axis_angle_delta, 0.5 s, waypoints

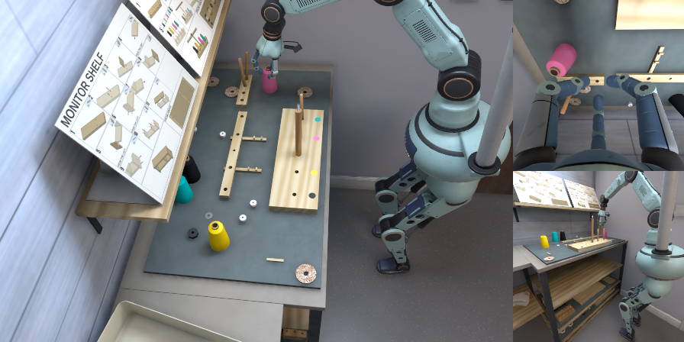R 568 -143 1042, 15 -2 -99, 57 82 7, 30, tips 0 -23 146, 20 11 146, -20 12 146. Base. Camera 463 1076 2053, 9 -61 -79, -100 -6 -8

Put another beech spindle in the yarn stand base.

position: 8.2 -14.7 -0.2; rotation: -0.04 -1.00 0.03 5.7; gripper: 3.0; thumb: 0.0 -0.1 0.0; index: 0.1 0.1 -0.1; middle: 0.0 0.0 0.0
base: 0.0 0.0 0.0
